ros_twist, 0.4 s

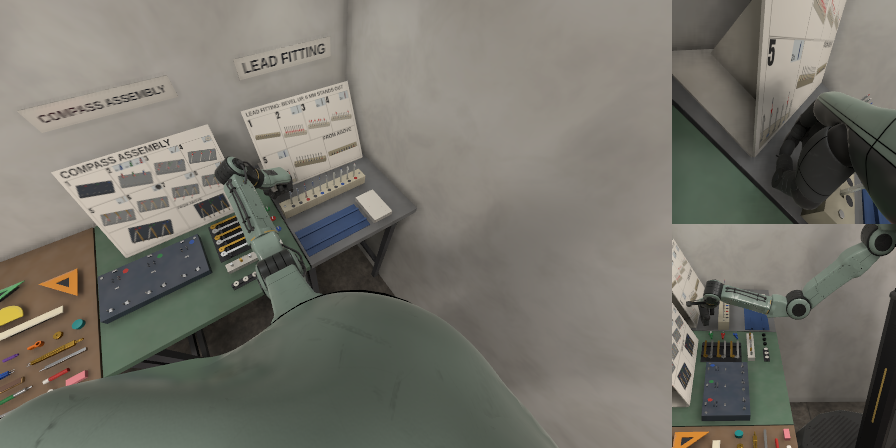R 650 376 814, 6 -6 -100, 84 -53 8, 0, tips 22 47 129, 25 63 130, 8 53 78, -13 51 69. Base. Head 14 56. Camera 99 18 1531, 54 14 -83, 25 -97 0

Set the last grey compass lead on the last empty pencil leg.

twist: {linear: {x: 0.001, y: -0.001, z: 0.002}, angular: {x: 0.00, y: -0.01, z: 0.20}}
gripper: {position: 0.000}
thumb: {thumb_x: 0.000, thumb_y: 0.000, thumb_z: 0.000}
index: {index_x: 0.000, index_y: 0.000, index_z: 0.000}
middle: {middle_x: 0.000, middle_y: 0.000, middle_z: 0.000}
ring: {ring_x: 0.000, ring_y: 0.000, ring_z: 0.000}
cmd_vel: {linear: {x: 0.000, y: 0.000}, angular: {z: 0.000}}
head: {pan: 0.00, tilt: 0.00}
